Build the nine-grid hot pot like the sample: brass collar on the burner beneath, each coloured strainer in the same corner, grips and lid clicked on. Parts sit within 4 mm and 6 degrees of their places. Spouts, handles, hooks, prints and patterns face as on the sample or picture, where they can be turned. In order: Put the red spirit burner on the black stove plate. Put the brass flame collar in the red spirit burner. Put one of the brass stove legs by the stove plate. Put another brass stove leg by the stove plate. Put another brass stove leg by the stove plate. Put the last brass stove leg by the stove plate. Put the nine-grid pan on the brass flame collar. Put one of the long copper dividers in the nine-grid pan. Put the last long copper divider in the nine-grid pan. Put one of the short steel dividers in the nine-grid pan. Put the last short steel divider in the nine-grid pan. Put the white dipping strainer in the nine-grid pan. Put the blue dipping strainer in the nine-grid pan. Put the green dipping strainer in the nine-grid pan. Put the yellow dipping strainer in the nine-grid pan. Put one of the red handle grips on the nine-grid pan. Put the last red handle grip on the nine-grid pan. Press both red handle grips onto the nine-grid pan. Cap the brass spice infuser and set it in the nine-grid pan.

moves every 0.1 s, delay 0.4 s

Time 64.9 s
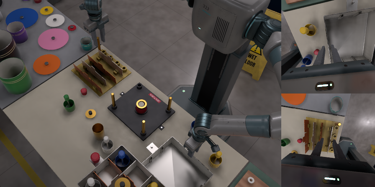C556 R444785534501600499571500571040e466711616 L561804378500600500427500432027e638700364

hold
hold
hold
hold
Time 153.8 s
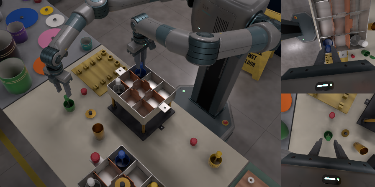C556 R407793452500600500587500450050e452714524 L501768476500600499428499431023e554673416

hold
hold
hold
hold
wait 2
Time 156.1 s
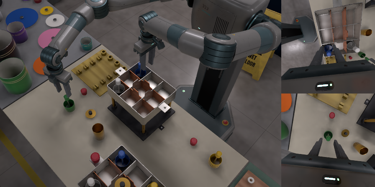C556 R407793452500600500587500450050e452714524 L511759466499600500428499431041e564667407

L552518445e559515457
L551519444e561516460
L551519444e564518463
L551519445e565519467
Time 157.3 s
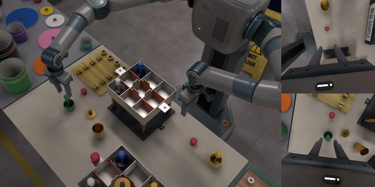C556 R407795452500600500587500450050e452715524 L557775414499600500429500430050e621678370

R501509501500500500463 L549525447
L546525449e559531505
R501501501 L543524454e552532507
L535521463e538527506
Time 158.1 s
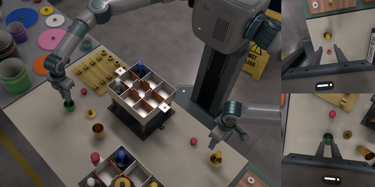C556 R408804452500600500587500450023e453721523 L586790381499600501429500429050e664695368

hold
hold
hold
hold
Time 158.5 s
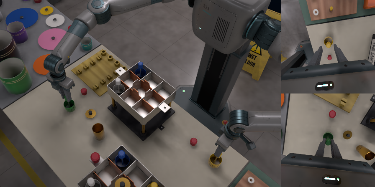C556 R408804452500600500587500450023e453721522 L590793376499600501429500429050e672699369

L499499502
hold
L498499503
L499499502
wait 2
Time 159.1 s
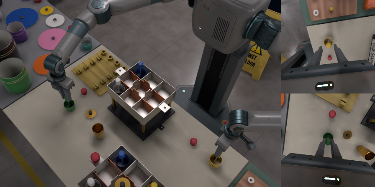C556 R408804452500600500587500450023e453721522 L590793376500600500429500429050e671699369

R501491501
R504481500500499500500
R514465497500498500500
R526453493500497500500
R539447490500497500500
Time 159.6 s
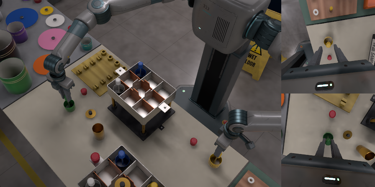C556 R408804452500600500587500450023e453721522 L590793376500600500429500429050e671699369

R548445487500497500500
R554447485500496499500
R556448484500496499500
R557449484500496499500
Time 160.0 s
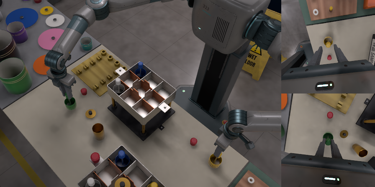C556 R412795450500600500588500452023e452716525 L590793376500600500429500429050e671699369

R558449483500497499500
R559449483500497499500
R560450483500497499500
R560452483500496500500
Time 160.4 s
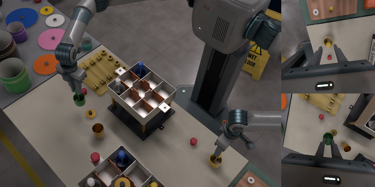C556 R428779445499600500589500455023e451707528 L590793376500600500429500429050e671699369

R561454482
R563457482500496500500
R565461481500496499500e515475471
R568469481501494499500
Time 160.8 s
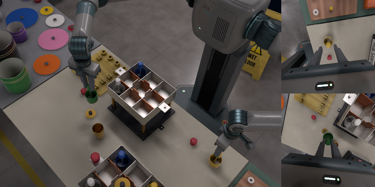C556 R446763439500600500591500458023e452699526 L590793376500600500429500429050e671699369

R570476479500494499500
R572486479500493500500
R573495479500494500500
R570503480500494500500
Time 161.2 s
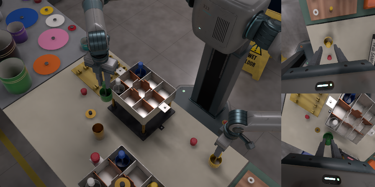C556 R465751433500600500592500462023e455692519 L590794376500600500429500429050e671699369

R565508481500495499500
R552509485
R538508490500497499500
R523505495 L500498502
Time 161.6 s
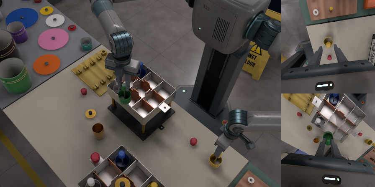C556 R487746426499600500595501468023e461686509 L590794376500600500429500429050e671699369

hold
hold
hold
hold
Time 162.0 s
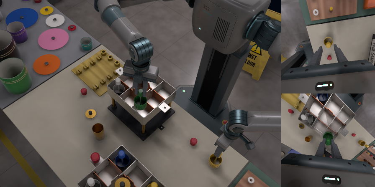C556 R503749421500600500596500472023e467687499 L590794376500600500429500429050e671699369

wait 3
R499498503
hold
hold
R500499502
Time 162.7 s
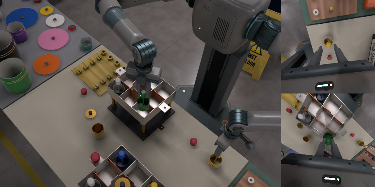C556 R505750420500600500596500473023e468687497 L590793376500600500429500429050e671699369

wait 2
R500507502
R500516502499500500500
R500530502
R500539502
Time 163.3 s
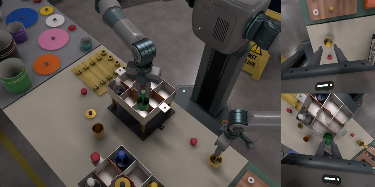C556 R504750421500600500596500473023e468687497 L590793376500600500429500429050e671699369

R500541502
R500537502
R500528502
R500520502
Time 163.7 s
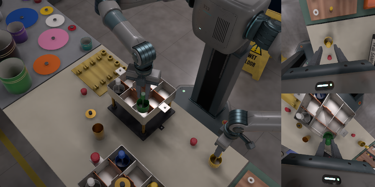C556 R504755421500600500596500473023e467690498 L590793376500600500429500429050e671699369

hold
R500505502
hold
hold
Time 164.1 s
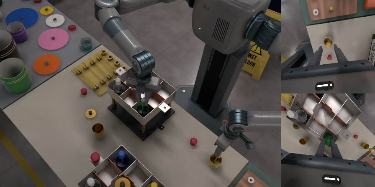C556 R504767421500600500596500473023e466697497 L590793376500600500429500429050e671699369

R500501501
hold
hold
R500499502
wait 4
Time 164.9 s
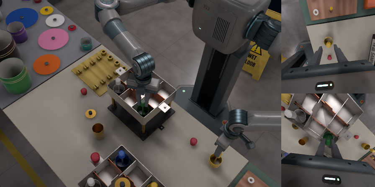C556 R504768421500600500596500473023e466698497 L590793376500600500429500429050e671699369

hold
hold
hold
R500499501500500500518
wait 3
R500497502
R500491502
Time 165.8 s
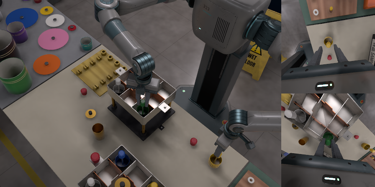C556 R504768421500600500596500473040e466698497 L590793376500600500429500429050e671699369

R498482503
R489472509
R477467518
R462471529
R450480537
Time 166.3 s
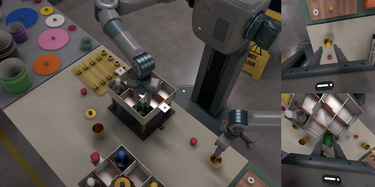C556 R504768421500600500596500473041e466698497 L590793376500600500429500429050e671699369

R442489542
R439495544500500500516
R438498545
R439501545
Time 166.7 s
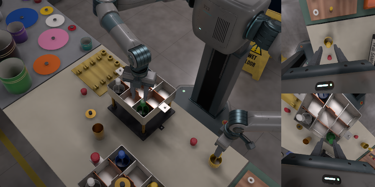C556 R499759425500600500596500473041e463693503 L590793376500600500429500429050e671699369

R439505545
R439510544e486508550
R441519542
R445529540 L500500501
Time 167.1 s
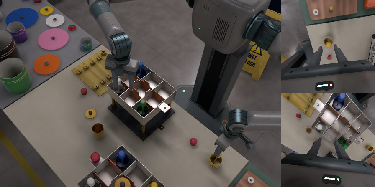C556 R481757437500600499596499473057e455694519 L590793376500600500429500429050e671699369

R451540536 L500506500
R455549533 L499513499
R459555530 L499521500
R461558528 L499525500
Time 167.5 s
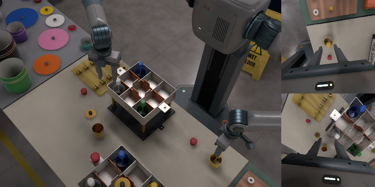C556 R462759450500600499596499473057e450696535 L590793376500600500429500429050e671699369

R463560527500499501500 L500524501
R464561527 L501519501
R465561526 L500513501
R465560526e501527512 L501508501500500500463
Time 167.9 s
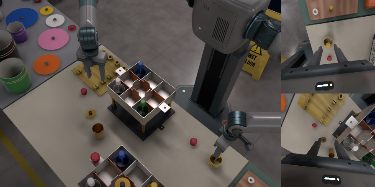C556 R447773460501600500596499473057e448704546 L590797376500600500429500429050e670700369

R467558524e501524507 L500504501
R469554523 Le496500499
R475543518
R482531514
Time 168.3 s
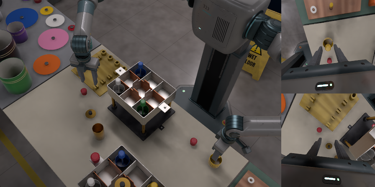C556 R436792468500600500596500474057e447713552 L590803376500600500429500429050e668703368

R490517508
hold
R499502501
hold
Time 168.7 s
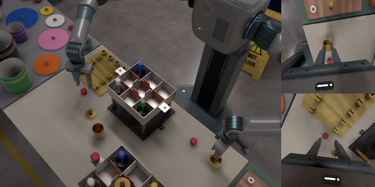C556 R426809475500600500597500474057e448720555 L590804376500600500429500429023e668704368

hold
hold
hold
hold
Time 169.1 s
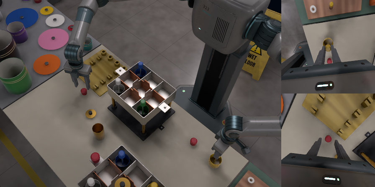C556 R423814477500600500597500474057e448723556 L589804376500600500429500429023e668703368

R501499499
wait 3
R501499501 L501500501
L501492501
L500481502
L494464508
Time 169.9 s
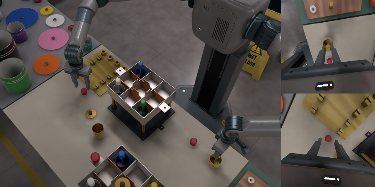C556 R423814477500600500597500474057e448723555 L589804376500600500429500429023e668703368

L488451517e492478500
L479444527
L472443536
L467446542
L463449546e453467496
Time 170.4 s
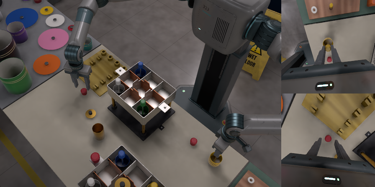C556 R423814476500600500597500474057e448723555 L589798376500600500429500429023e669702368

L462451549500501500500e448466498
L461453550e444463501
L461455551e440464505
L460456551e440464508
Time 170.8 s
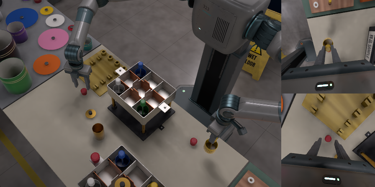C556 R423814477500600500597500474057e448723555 L580781387500600500429500429023e662694368

L459458552e438465512
L458459552e438465515
L457463554e436467519
L457466555e435469523
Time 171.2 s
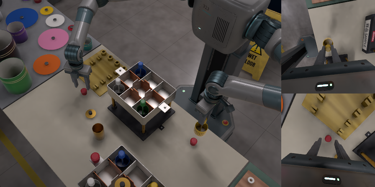C556 R423814477500600500597500474057e448722555 L568767402500600500429500430023e646682367

L456472557e434473526
L454478558e432477530
L454486558e431483532
L456494556e433490533
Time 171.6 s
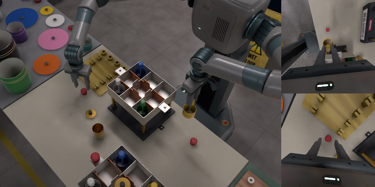C556 R423814477500600500597500474057e448722555 L554755418500600500429500430023e627671372

L463500548e443496529
L472504537e456500523
L483504524
hold
